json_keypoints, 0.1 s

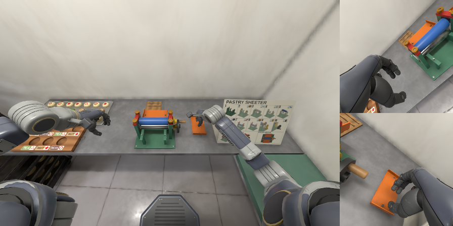R 543 -182 954, 1 0 -100, 100 -5 1, 24, tips 15 27 125, 23 67 125, 7 66 125, -10 40 66, -21 39 59. L 396 305 1104, 1 0 -100, -98 18 -1, 40, tips 15 -19 125, 24 -75 126, 6 -75 125, -10 -40 66, -21 -39 60. Base. Head 0 48. Camera 103 1 1531, 67 0 -74, 0 -100 0
{"right": {"points": [542.6, -182.1, 1074.4, 521.3, -181.3, 954.2, 565.4, -183.4, 954.5], "thumb": [15.2, 27.4, 124.5], "index": [23.3, 66.6, 125.1], "middle": [6.8, 66.5, 125.4], "ring": [-9.8, 40.0, 66.1], "little": [-21.1, 38.7, 59.3]}, "left": {"points": [395.2, 305.1, 1224.2, 366.4, 310.3, 1104.0, 425.7, 299.6, 1104.4], "thumb": [15.1, -19.4, 124.5], "index": [23.6, -74.7, 125.5], "middle": [5.8, -74.7, 125.4], "ring": [-9.8, -40.2, 65.9], "little": [-21.4, -39.0, 59.5]}, "base": [0.0, 0.0, 0.000], "head": [0.002, 0.839]}

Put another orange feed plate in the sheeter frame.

{"right": {"points": [545.2, -182.7, 1073.0, 523.6, -181.8, 952.9, 567.8, -183.9, 953.1], "thumb": [15.0, 27.0, 124.6], "index": [23.3, 66.7, 125.1], "middle": [6.9, 66.4, 125.4], "ring": [-9.9, 39.9, 66.2], "little": [-21.4, 38.9, 58.4]}, "left": {"points": [398.4, 304.6, 1223.4, 369.1, 309.9, 1103.3, 428.5, 299.2, 1103.5], "thumb": [14.9, -19.4, 124.5], "index": [23.6, -75.0, 125.5], "middle": [5.8, -75.2, 125.4], "ring": [-9.8, -40.1, 65.1], "little": [-21.3, -39.0, 59.0]}, "base": [-15.0, 0.8, 0.000]}
